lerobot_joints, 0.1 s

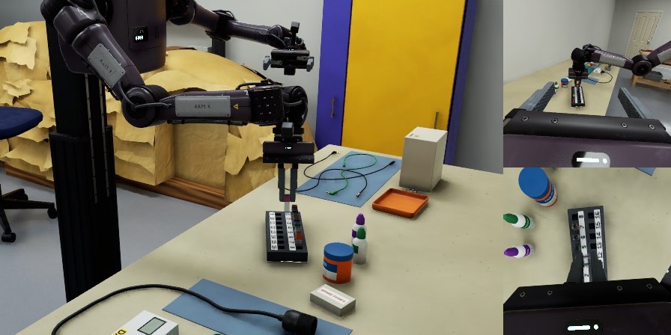R joints 42 4 -7 58 -67 -99 -43, 625 -215 108, 12 -28 -95, -93 -37 -1, 12. L joints 11 73 -20 110 -26 46 -124, 482 172 332, 23 -97 -8, -97 -23 -1, 110. Torso joints 791. Camera 965 -1260 555, -36 87 -33, 92 38 2
{"right_j1.pos": 42.4, "right_j2.pos": 4.3, "right_j3.pos": -7.2, "right_j4.pos": 58.0, "right_j5.pos": -66.9, "right_j6.pos": -99.2, "right_j7.pos": -42.8, "right_grip.pos": 11, "left_j1.pos": 11.0, "left_j2.pos": 73.2, "left_j3.pos": -20.0, "left_j4.pos": 109.7, "left_j5.pos": -26.2, "left_j6.pos": 46.4, "left_j7.pos": -123.8, "left_grip.pos": 100, "t1.pos": 791.1}

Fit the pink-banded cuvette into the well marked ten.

{"right_j1.pos": 38.1, "right_j2.pos": 0.1, "right_j3.pos": -5.7, "right_j4.pos": 63.1, "right_j5.pos": -67.8, "right_j6.pos": -104.2, "right_j7.pos": -40.8, "right_grip.pos": 8, "left_j1.pos": 11.1, "left_j2.pos": 73.1, "left_j3.pos": -20.1, "left_j4.pos": 109.7, "left_j5.pos": -26.2, "left_j6.pos": 46.3, "left_j7.pos": -123.8, "left_grip.pos": 100, "t1.pos": 791.1}
